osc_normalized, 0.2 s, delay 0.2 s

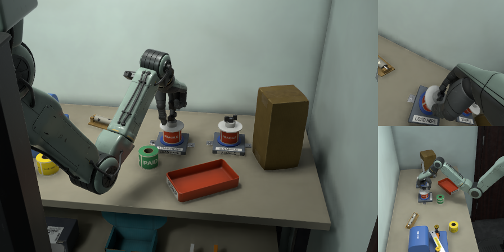R 634 -281 1012, 0 0 -100, 92 -39 0, 26, tips 19 24 148, 20 86 150, 7 52 90, -13 48 79. Base. Camera -583 -326 1668, 87 -2 -50, -1 -100 1

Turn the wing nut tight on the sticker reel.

[-0.098, -0.010, 0.000, 0.000, 0.000, 0.000, 0.52, 0.000, 0.000, 0.000, 0.000, 0.000, 0.000, 0.000, 0.000, 0.000, 0.000, 0.000, 0.000, 0.000, 0.000, 0.000]
